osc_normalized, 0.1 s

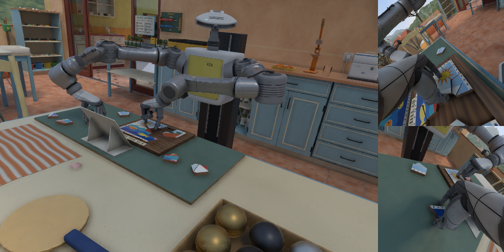R 659 -218 27, -1 1 -100, -64 76 2, 28, tips 14 20 134, 17 82 135, 7 47 80, -11 43 71. L 534 8 44, -1 -13 -99, 2 99 -13, 31, tips 13 -17 134, 17 -80 136, 7 -48 68, -11 -47 60. Base. Camera 1250 690 444, -77 -52 -37, -58 81 8

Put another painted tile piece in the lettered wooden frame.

[0.000, 0.000, 0.000, 0.000, 0.000, 0.000, 0.45, 0.000, 0.000, 0.000, 0.000, 0.000, 0.000, 0.000, 0.000, 0.000, 0.000, 0.000, 0.000, -0.001, -0.001, -0.005, 0.000, 0.000, 0.000, 0.69, 0.000, 0.000, 0.000, 0.000, 0.000, 0.000, 0.000, 0.000, 0.000, 0.000, 0.000, 0.000, 0.000, 0.000, 0.000]
